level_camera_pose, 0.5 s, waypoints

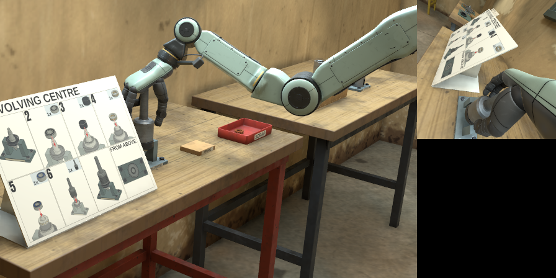R -133 550 1756, 0 100 2, -90 0 -43, 62, tips 20 16 149, 31 97 150, 8 97 150, -13 48 80. Camera 1500, 2 32 95, 100 -7 0
R467637689500600502410500457062t500500500i500500500m500500500r500500500

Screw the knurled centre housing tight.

R467637689499600500451500413048t500507500i500491500m500492500
